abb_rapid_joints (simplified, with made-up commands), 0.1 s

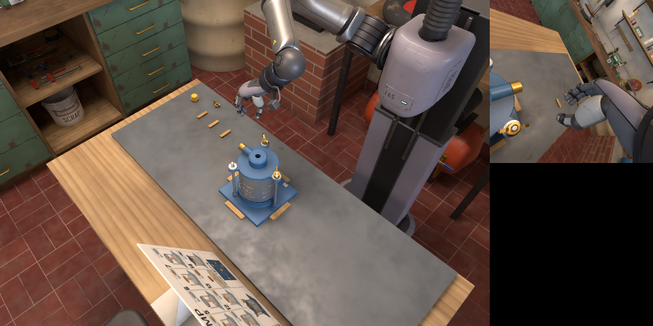R joints 137 53 53 117 -96 -101 122, 452 -236 1067, 0 0 -100, 35 -94 0, 26, tips 13 20 104, 20 59 105, 6 59 105, -8 34 56. Torso joints 782. Base. Camera 937 292 1755, -41 -47 -78, -73 68 -3
MoveAbsJ [136.6,52.8,52.9,117.3,-96.3,-101.0,122.3], v10, fine, tool0;
g_MoveTo 25.7;
Set_thumb [12.6,20.3,104.4];
Set_index [20.2,58.7,105.1];
Set_middle [5.6,58.5,105.4];
Set_ring [-8.4,33.9,55.7];
Set_torso [781.6];
Set_base [0.0,0.0,0.0];

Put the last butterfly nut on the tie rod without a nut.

MoveAbsJ [142.9,74.6,45.8,127.3,-112.2,-92.1,95.4], v1000, fine, tool0;
g_MoveTo 25.8;
Set_thumb [12.7,20.1,104.5];
Set_middle [4.8,58.6,104.7];
Set_ring [-8.4,33.9,55.8];
Set_base [-0.1,-0.1,0.0];
